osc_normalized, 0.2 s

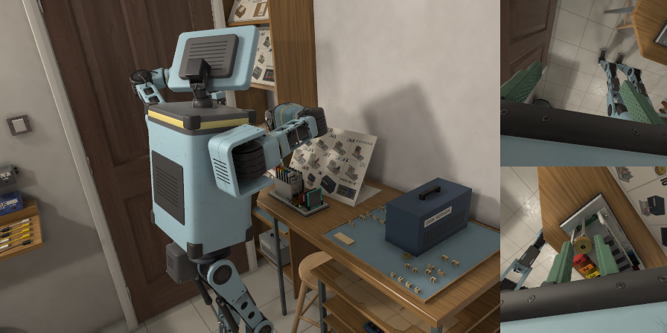R 417 106 158, -1 1 -100, 87 -49 -1, 30. L 312 410 348, 0 0 -100, 0 -100 0, 110. Base. Camera -553 -1092 791, 52 76 -39, 80 -60 -12

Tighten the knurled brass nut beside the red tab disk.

[-0.002, -0.001, 0.002, 0.000, 0.001, 0.008, 0.59, 0.000, 0.000, 0.000, 0.000, 0.000, 0.000, -1.00, 0.000, 0.000, 0.000]
